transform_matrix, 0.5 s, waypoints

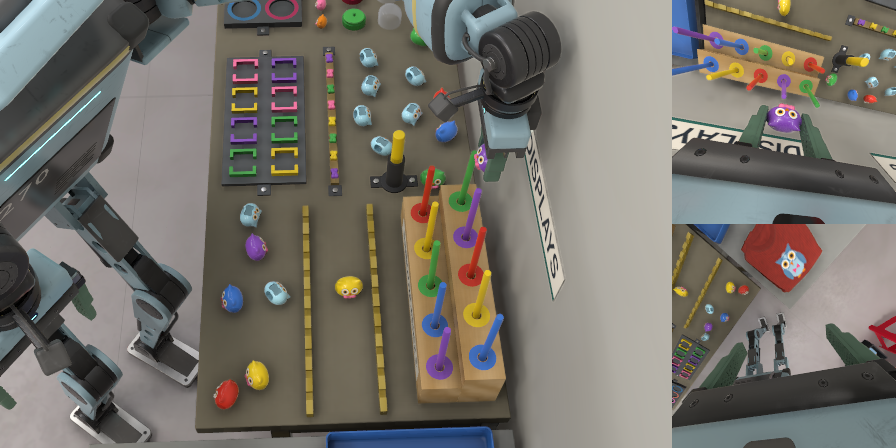R 370 -224 397, 0 0 -100, 0 -100 0, 110. L 618 330 304, 0 0 -100, -59 81 0, 43. Camera 810 -339 1206, -29 44 -85, 83 56 0
right matrix: 1.000 0.000 0.001 0.370 0.000 -1.000 0.002 -0.224 0.001 -0.002 -1.000 0.397; gripper: 0.110
left matrix: -0.811 -0.586 -0.002 0.618 -0.586 0.811 0.004 0.330 -0.001 0.004 -1.000 0.304; gripper: 0.043

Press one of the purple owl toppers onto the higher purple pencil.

right matrix: 1.000 0.001 0.001 0.371 0.001 -1.000 0.002 -0.223 0.001 -0.002 -1.000 0.397
left matrix: -0.817 -0.577 -0.001 0.616 -0.577 0.817 -0.003 0.329 0.002 -0.001 -1.000 0.279; gripper: 0.033
